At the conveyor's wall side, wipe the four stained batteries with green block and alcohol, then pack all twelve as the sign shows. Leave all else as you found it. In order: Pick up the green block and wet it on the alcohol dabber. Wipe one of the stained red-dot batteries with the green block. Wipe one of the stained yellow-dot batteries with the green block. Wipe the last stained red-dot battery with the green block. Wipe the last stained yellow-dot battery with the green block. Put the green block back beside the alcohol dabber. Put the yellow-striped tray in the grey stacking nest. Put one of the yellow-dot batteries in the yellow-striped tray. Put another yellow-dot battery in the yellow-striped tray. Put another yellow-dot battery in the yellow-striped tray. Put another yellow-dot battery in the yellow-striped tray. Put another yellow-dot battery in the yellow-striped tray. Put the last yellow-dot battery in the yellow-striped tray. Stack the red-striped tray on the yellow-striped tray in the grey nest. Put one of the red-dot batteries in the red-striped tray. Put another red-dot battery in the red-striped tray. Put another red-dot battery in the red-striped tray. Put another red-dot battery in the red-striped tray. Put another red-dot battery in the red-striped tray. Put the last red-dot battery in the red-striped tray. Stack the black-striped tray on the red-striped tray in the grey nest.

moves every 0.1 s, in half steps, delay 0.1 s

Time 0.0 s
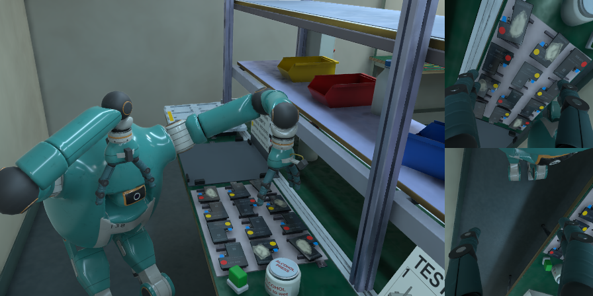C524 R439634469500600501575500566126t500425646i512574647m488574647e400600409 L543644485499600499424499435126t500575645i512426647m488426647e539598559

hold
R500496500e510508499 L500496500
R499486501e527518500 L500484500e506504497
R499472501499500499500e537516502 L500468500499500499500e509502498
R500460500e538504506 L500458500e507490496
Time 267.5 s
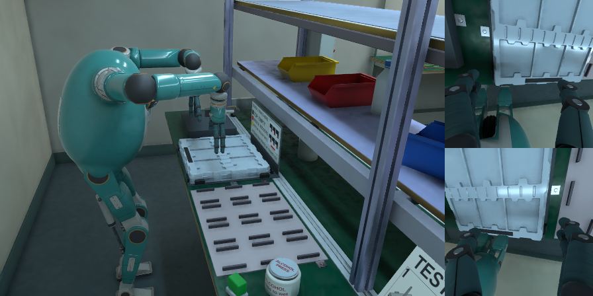C524 R496642582493597523525524406126t500425645i512573646m488573647e442578521 L474641642505598479525478406126t500575645i512426647m488426647e458594728

hold
hold
hold
hold
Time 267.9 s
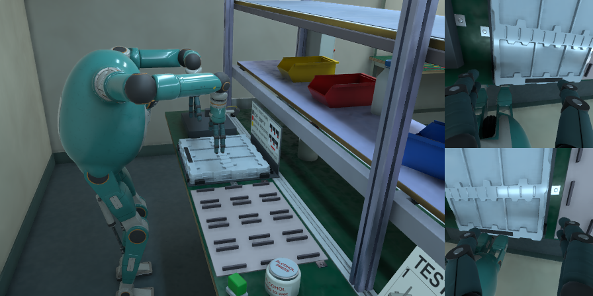C524 R496642582492597523525524406126t500425645i512573646m488573647e442578521 L474641642505598479525478406126t500575645i512426647m488426647e458594728

done
